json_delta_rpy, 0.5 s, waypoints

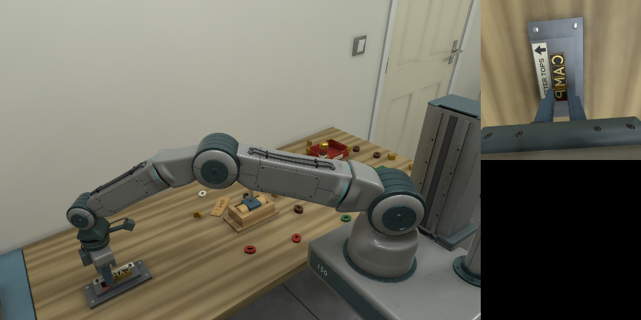R 629 -399 44, 1 0 -100, -7 100 0, 19. Base. Camera 632 358 769, -43 -75 -50, -86 51 -4

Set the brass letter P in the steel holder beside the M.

{"arm": {"position": {"x": -2.0, "y": -0.4, "z": -8.2}, "grip": 0.00}}
